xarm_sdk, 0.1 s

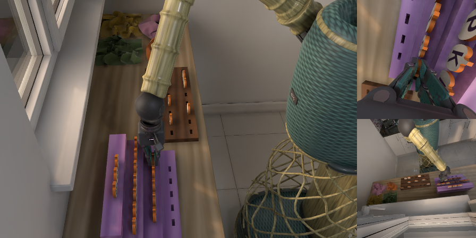R 672 79 92, 0 -1 -100, 100 -3 0, 7. Camera 669 877 1026, -7 -72 -69, -100 9 1
arm.set_servo_cartesian([672.3, 79.0, 91.8, -180.0, 0.4, 88.2])
arm.set_gripper_position(56)

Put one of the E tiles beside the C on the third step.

arm.set_servo_cartesian([672.5, 78.9, 86.6, -179.8, 0.5, 88.2])
arm.set_gripper_position(3)
